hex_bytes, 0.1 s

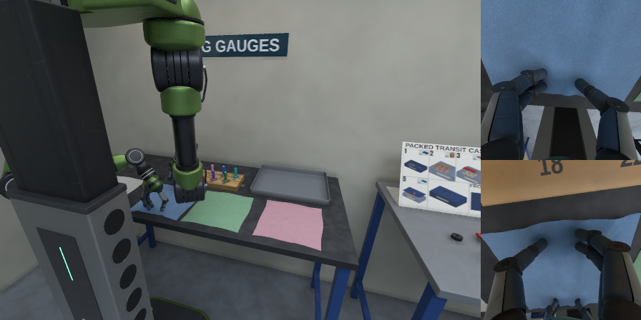R -309 569 1019, 2 100 0, 95 -2 -31, 41, tips 0 -29 146, 12 29 146, -12 29 146. L -371 569 835, -2 100 1, 95 2 -30, 42, tips 0 30 145, 12 -29 146, -12 -29 147. Base. Camera 577, 0 38 93, 100 -1 0

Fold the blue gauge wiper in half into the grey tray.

800800800800800800D8C8008348008007CD8008007CD800800800800800800800D5F8007D3800800833800800836800800800800
